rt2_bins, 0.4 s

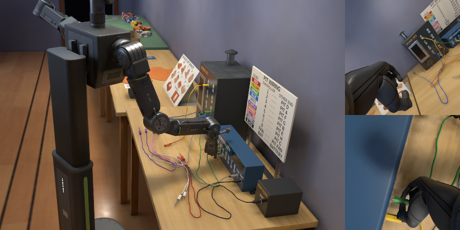R 500 -355 38, 70 39 -60, -47 -38 -80, 1, tips 11 29 89, 16 47 91, 6 38 53, -9 36 47, -18 35 43. L 399 300 353, 29 -17 -94, -81 47 -34, 13, tips 14 -22 90, 14 -58 92, 5 -37 62, -8 -34 55, -18 -33 50. Base. Camera -832 -1374 994, 64 65 -42, 73 -68 5

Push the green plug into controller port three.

0 128 127 126 80 157 123 255 128 128 128 128 128 128 128 128 128 128 128 128 128 128 128 128 128 128 128 128 128 213 128 128 128 128 128 128 128 128 128 128 128 128 128 128 128 128 128 128
